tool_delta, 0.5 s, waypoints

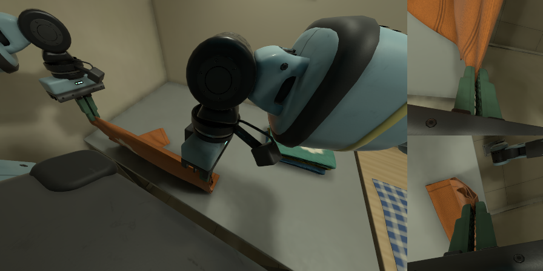R 6 274 131, -8 99 -13, -48 -15 -87, 4. L -342 275 323, -7 99 -13, -48 -15 -87, 4. Base. Head 29 49. Camera 1253, 0 75 66, 100 0 0

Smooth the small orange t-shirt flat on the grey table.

R500473511491501500502 L499475511491500499502 E500500
